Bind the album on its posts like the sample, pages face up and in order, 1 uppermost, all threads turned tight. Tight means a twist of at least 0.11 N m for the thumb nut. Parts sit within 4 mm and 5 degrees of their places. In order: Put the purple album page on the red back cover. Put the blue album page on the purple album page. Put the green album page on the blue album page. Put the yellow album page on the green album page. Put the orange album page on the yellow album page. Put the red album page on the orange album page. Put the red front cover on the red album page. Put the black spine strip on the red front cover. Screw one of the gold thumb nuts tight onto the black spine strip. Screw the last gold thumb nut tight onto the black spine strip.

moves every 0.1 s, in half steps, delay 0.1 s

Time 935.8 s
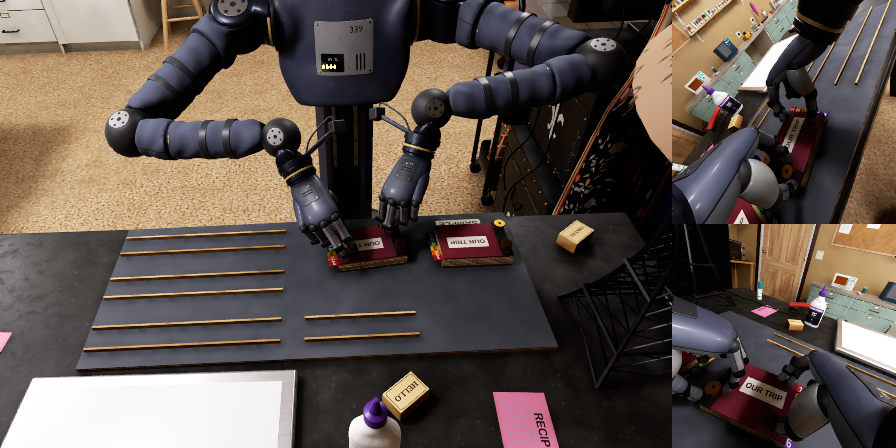C542 R499668426543590498514491401046t515517624i523578625m506578625r490540566l478540559e396634470 L523667436500600500553500585022t515472624i524435625m506434626r490460566l478461560e615608470

L500502497500502500500t500496500i500504500
L500502497500506500500t500494500i500505500
L502502499500514500500t501490498i499504499m500505498r500500499l501500499
L502502499502538499500t502483494i499508497m499509495r500500497l501500497e512480511
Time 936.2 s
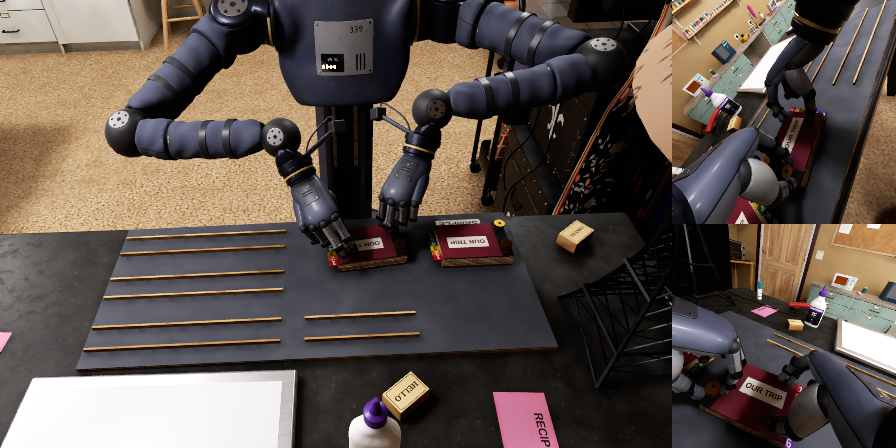C542 R499668426543590498514491401047t515517625i523578625m506578625r490540566l478540559e396634470 L523667436500600500557500582013t515467625i524439626m506439626r490460566l479461559e616608470

L502502499502562499500t501486495i499506497m499508496
Rt495495500 L502502499501572502500t500489496i499506498m500507497r500500497
L500500497501572502500t500489496r500500497l500500498
L500500497500570500500t501482494i498510497m500510496l501500498
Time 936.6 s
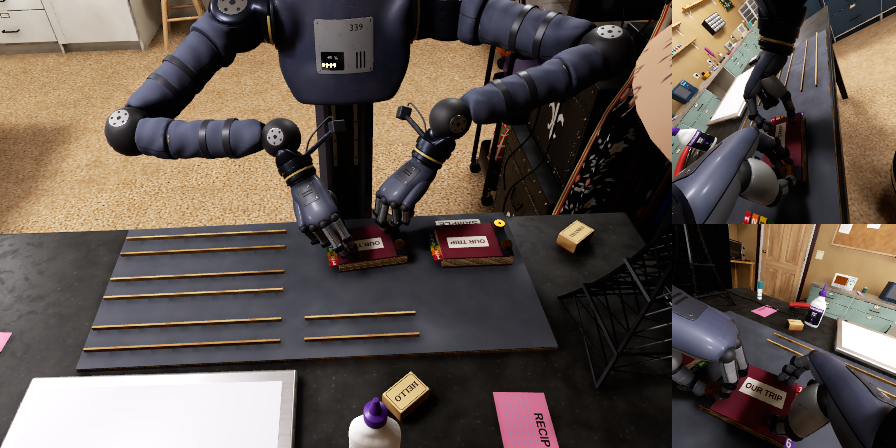C542 R499668426543590498514491401047t515516625i523578625m506578625r490540566l478540559e396633470 L523668436501600500586499550011t516465624i524439625m506440625r490460563l479461557e618603472

L500500497500570500500t501480492m499511495r500500497l501499498
L500500497500576500500t501483494m499510496r500500497l500499498e484534485
L500500497501582502500m500509496l500500498
Rt494495500 L500500497501588502500t501484494r500499497l500500498
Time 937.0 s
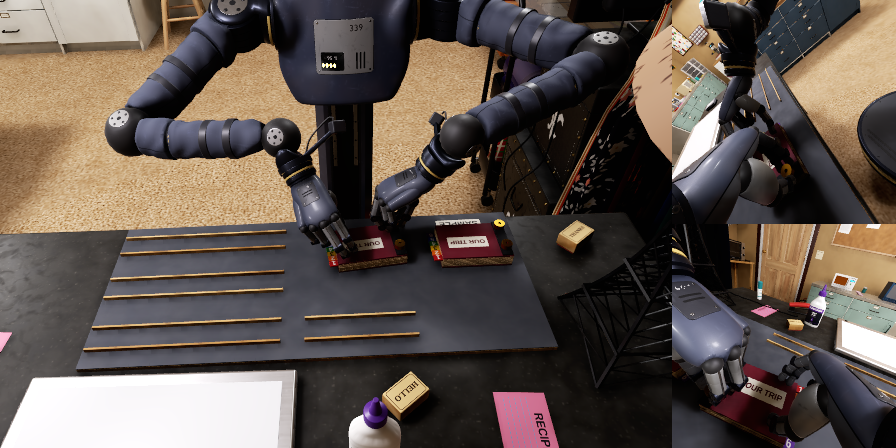C542 R499668426543590498514491401047t515516624i523578625m506578625r490540566l478540559e396633470 L523668436501600500599499489010t516465624i524440625m505441625r490460559l479460554e614608468

L500502497500598500500t500488496i499507498m501506498l500499498
L499500498500606500500t500491497i499506498m500505498e426512447
L499500498500608500500t499492497i499505498r499499499l500499499
L502502499500606500500t499492498i499504499m500505498l500499499e413496450
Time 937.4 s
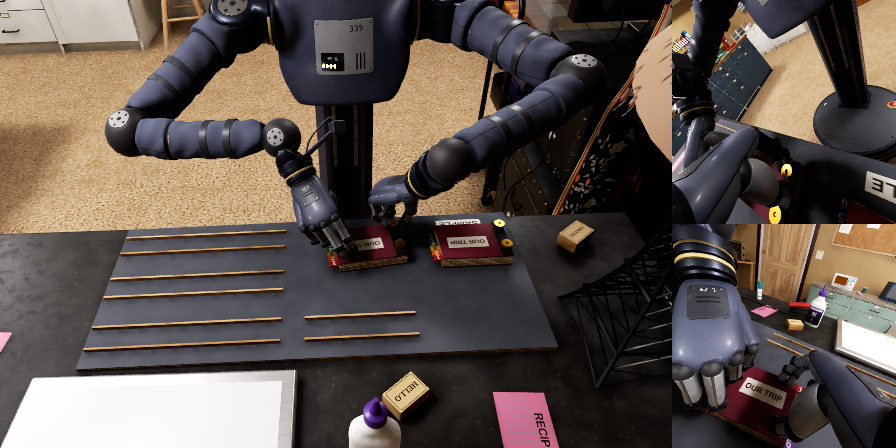C542 R499668426543590498514491401047t515516624i523578625m506578625r490540566l478540559e396633470 L522668436500600499564500423011t515466624i524440625m506441625r490459557l478459552e599611458

L502500499500606500500t500490497r499498499
Rt494496500 L500500497499606498500t500489497i499505499
L500502497500606497500e421482472
L502500499500592497500e434456478
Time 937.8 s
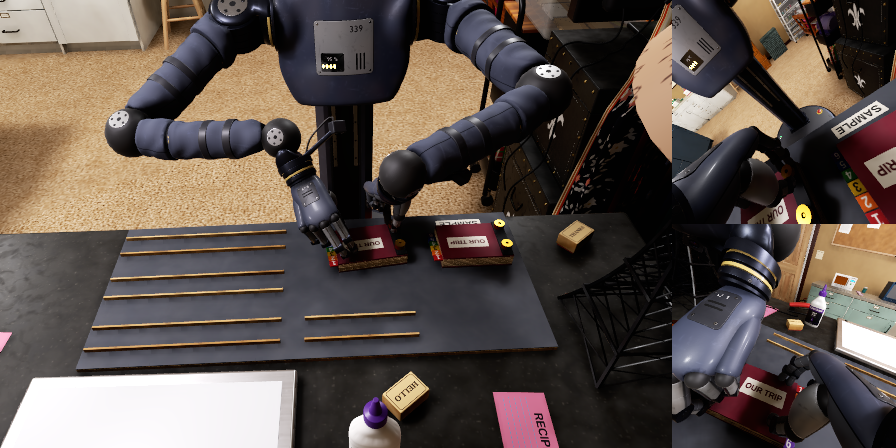C542 R499668426543590498514491401047t515516624i523578625m506578625r490540566l478540559e396633470 L522668436499600500488500401011t515467624i524440625m506440625r490458556l478458551e582609450

L502500499499564498500t501488496i499505498r500499500e459454485
L502500499500534500500t501490497e476470494
Li499504498
L502500499500502500500t500493498i499503499m500503499
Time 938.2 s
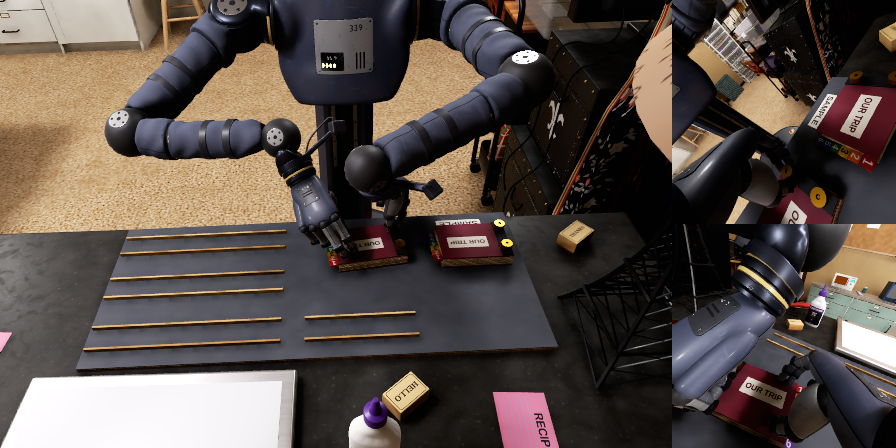C542 R499668426543590498514491401047t515516624i523578625m506578625r490540566l478540559e396633470 L522668436500600500458500409011t515467624i524440625m506440625r490457556l478458551e576603448

hold
Lt500491497i499504499m500504498
Lt500495499i500502499m500502499
Rt494496500 L500500497500496500500t500499500i500501500m500501500
L500500497500472500500t500501500i500498500m500498500
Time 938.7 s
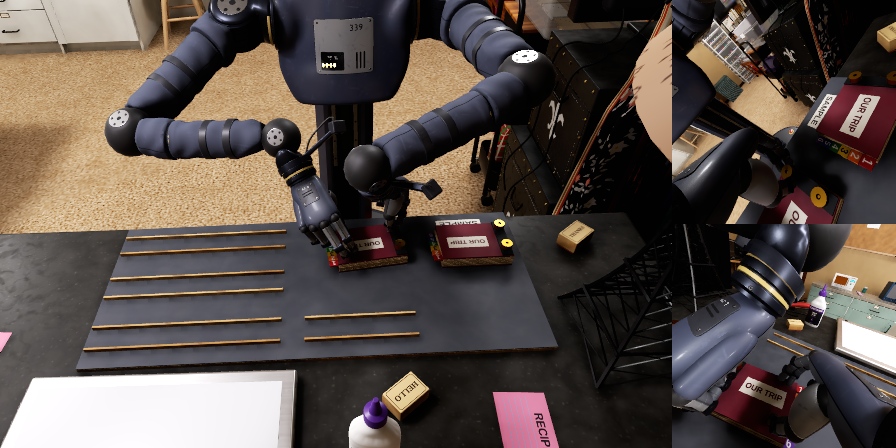C542 R499668426543590498514491401047t515516624i523578625m506578625r490540566l478540559e396633470 L522668436500600499458499409012t515467624i523440625m506440625r490457556l478458551e576603448

L503500497500430500500t500503500i500497500m500497500e542504509
L503500497501400502500t500504500i500496500m500496500
Rt493497501 L503500497501392502500e579504525
L502502499500392500500i500499500m500497500r500501502l500501501
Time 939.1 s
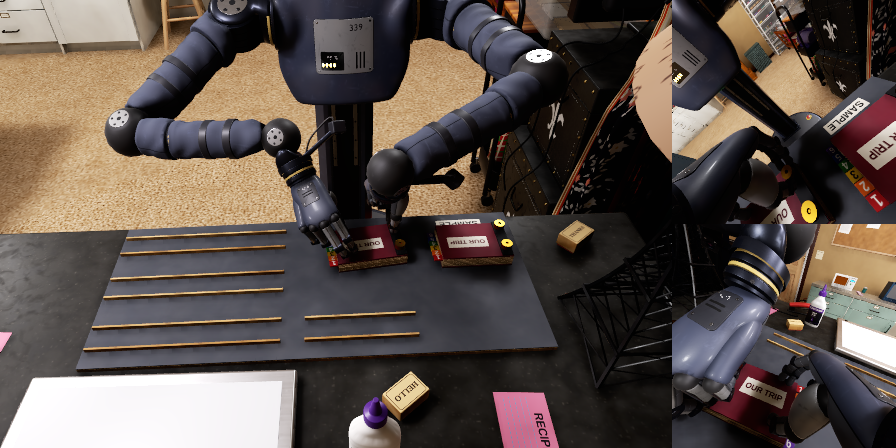C542 R499668426543590498514491401047t515516624i523578625m506578625r490540566l478540559e396633470 L523667436500600499513499401019t514471624i524436625m506436626r490457556l478458551e588604452

R500522500 L502502499500390500500r500502503l501502503e590498541
L502502499500390503500i500499500r500502507l501502506
L502502499500392503500r500500505l500501504e581482552
Rt494496500 L500500500500398500500r500501503
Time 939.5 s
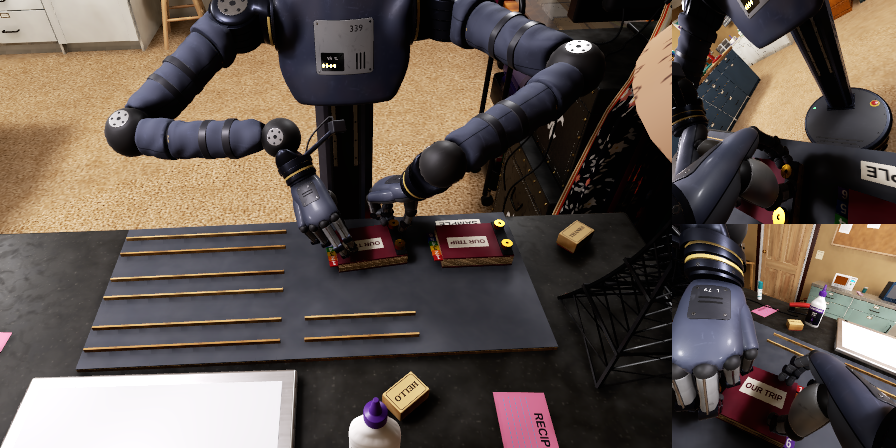C542 R499668426544590498514491401046t515517625i523578625m506578625r490540566l478540559e396633470 L523667436501600499576499435022t514472624i524435625m506434626r490459560l479460554e602603459

L499500498500406500500r500500502l500500502e552460543
L500502497498414501500r500500502e529446531
L500502497498428501500r500500502
L500500500500440503500r500500502l501500502
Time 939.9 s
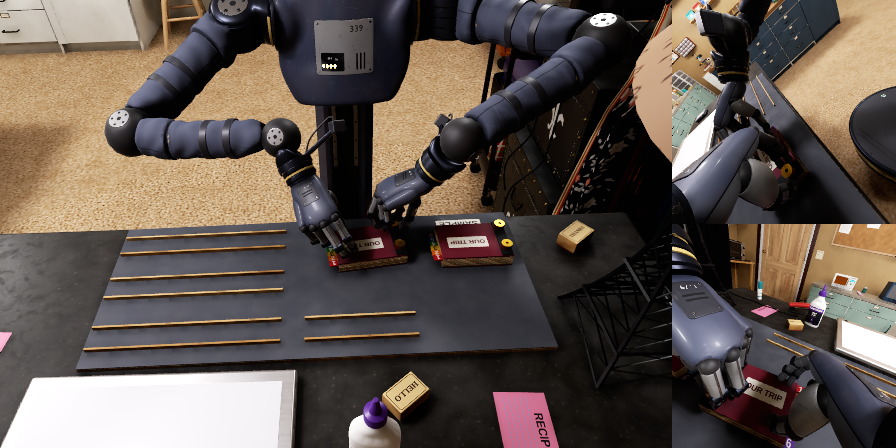C542 R499668426543590498514491401047t515517625i523578625m506578625r490540566l478540559e396633470 L523667436501600499600499508023t514472624i524434625m506434626r490459564l478460558e613592469

L500500500501444502500e503466510
Rt494495499 L500502500503444500500r500501501e508502506
L499504498502440499500l500501501e513538502
L499502496500436500500e511566501
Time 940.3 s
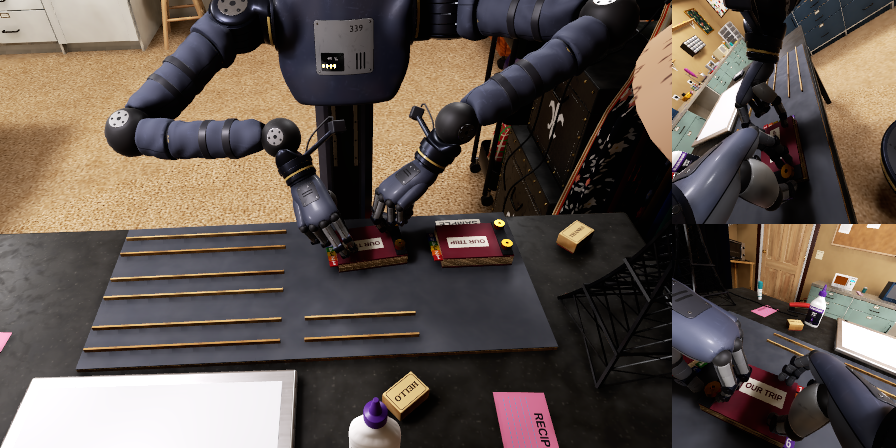C542 R499668426543590498514491401047t515517624i523578625m506578625r490540566l478540559e396633470 L523667437501600501587499549023t514472624i524434625m506434626r490460566l479460559e615591470

L499500496498432501500e509576498
L500500494498442501500
Rt493496501 L500502494498460501500
L499504498500480500500
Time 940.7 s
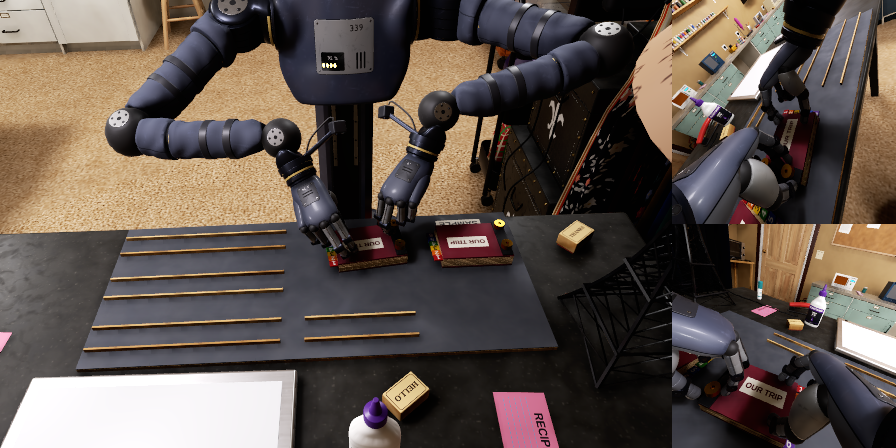C542 R499668426543590497514491401047t515516623i523578625m506578625r490540566l478540559e396633470 L523667436500600500561500580023t514472624i524434625m506434626r490460566l478461560e616602470

hold
hold
Lt501498500i500501500m500502500
L499502498t501495500i500504500m500506500
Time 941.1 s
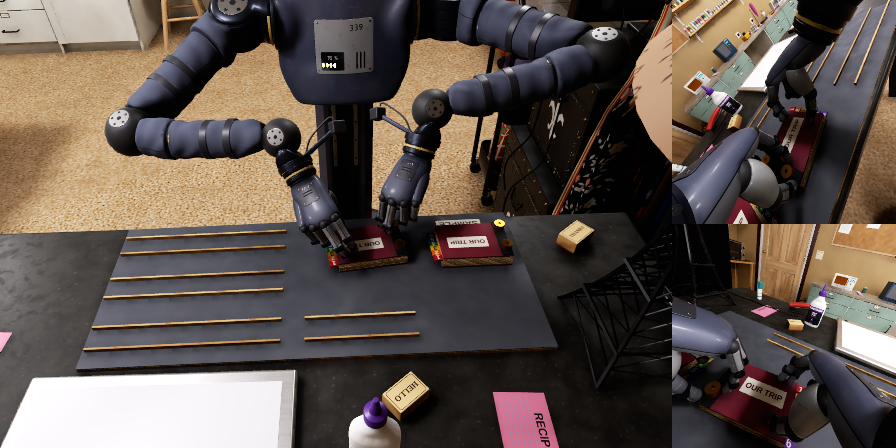C542 R499668426543590498514491401047t515516624i523578625m506578625r490540566l478540559e396633470 L523668436500600500553500585022t515472624i524434625m506434626r490460566l478461560e615603469

L499502498500504500500
L499502498500512500500t500496500i500504500
L502502499502538499500t500495498i499501499m500503498
L502502499502562499500t501486495i499505498m500507496r500499498l501499498e513472515
